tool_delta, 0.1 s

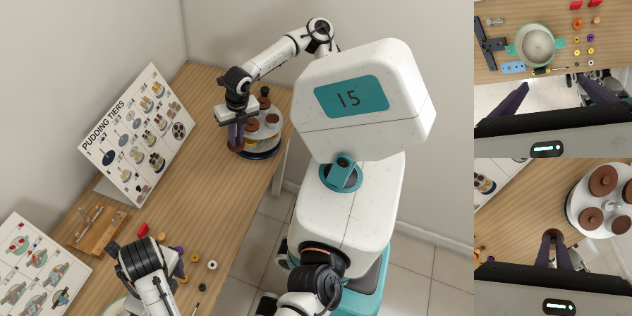R 3 951 778, -1 100 -1, 91 1 41, 14. L -157 862 240, 0 100 0, 38 0 92, 128. Base. Camera 1123, 0 80 60, 100 -1 0

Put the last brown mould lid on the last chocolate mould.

R517547484499501501486 L500500500500500500500 B500500500
